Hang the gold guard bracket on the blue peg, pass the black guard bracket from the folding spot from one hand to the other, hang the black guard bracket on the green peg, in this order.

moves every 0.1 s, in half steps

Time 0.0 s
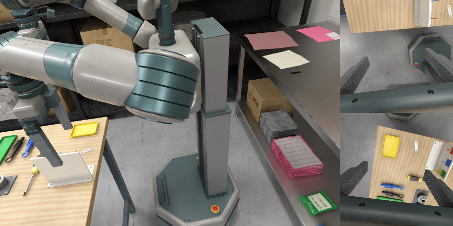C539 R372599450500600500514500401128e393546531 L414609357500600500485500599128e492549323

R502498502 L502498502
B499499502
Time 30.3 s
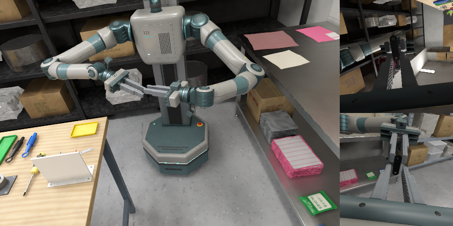C539 R458643460585528455453501412025e326632532 L459636460412506547453500412016e579648486

R528508489500500500500
hold
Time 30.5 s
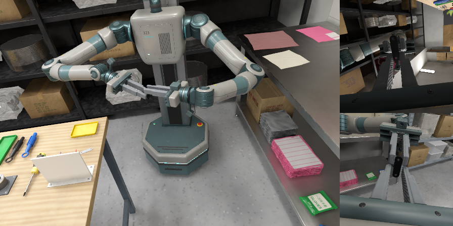C539 R460644459585528456453501411025e328633529 L459636460412506547453500412016e579648485

hold
R502498502500500500475
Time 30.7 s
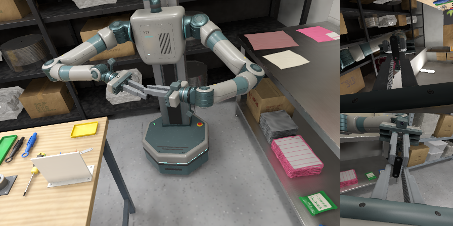C539 R460644459585528455453501412025e329633529 L459636460412506547453500412016e579648485

R502498502
hold
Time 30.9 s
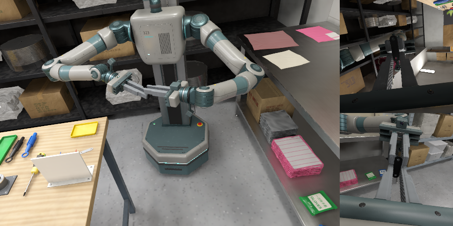C539 R460644459585528455453501412016e329633529 L459636460412506547453500412016e579648485

hold
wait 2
L500498504500500500519
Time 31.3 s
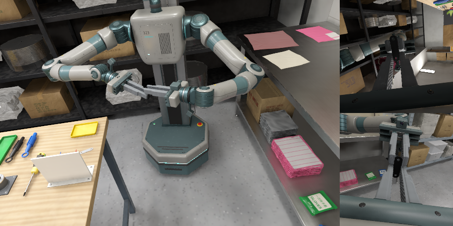C539 R460644459585528455453501412016e329633528 L459636459412506547453500412016e579648485

hold
hold
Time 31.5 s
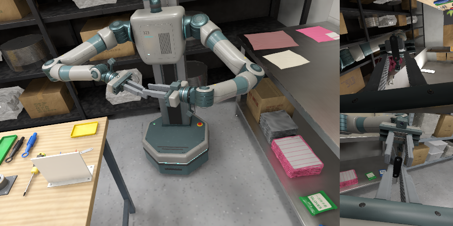C539 R461644459585528456453501411016e329633528 L459636460412506547453500412035e579648485

hold
R490496508 L510498496500500500507
